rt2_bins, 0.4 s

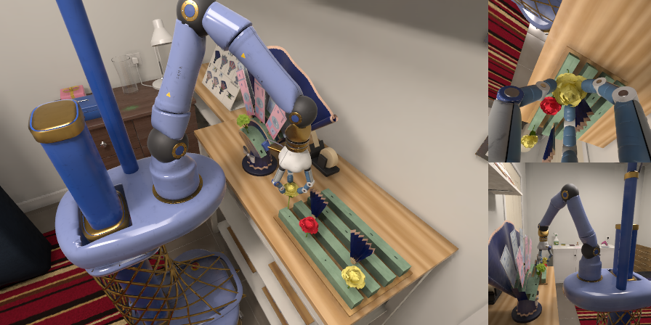R 369 -208 176, 0 0 -100, 100 0 0, 40, tips 0 -29 146, 24 14 146, -24 14 146. Base. Camera -6 -645 754, 34 68 -65, 89 -46 -2

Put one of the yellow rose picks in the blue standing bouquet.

0 114 179 153 116 124 127 210 128 128 128 128 128 128 128 128 128 128 128 128
